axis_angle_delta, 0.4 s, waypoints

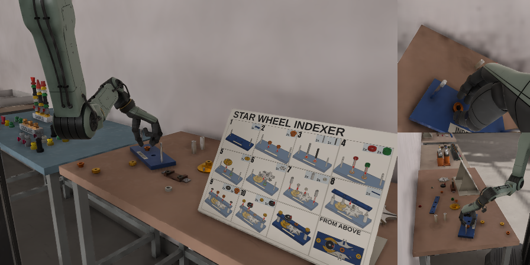R 429 367 55, 0 0 -100, 99 -13 0, 25, tips 20 34 149, 31 78 150, 8 79 150, -13 48 79. Base. Camera 7 -821 442, 47 84 -27, 87 -49 -1

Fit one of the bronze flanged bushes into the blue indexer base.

position: 0.4 -0.1 0.0; rotation: 0.19 0.98 0.00 3.1; gripper: 1.0; thumb: 0.0 0.8 0.0; index: 0.0 -0.7 0.0; middle: 0.0 -0.9 0.0; ring: 0.0 0.0 0.0
base: 0.0 0.0 0.0
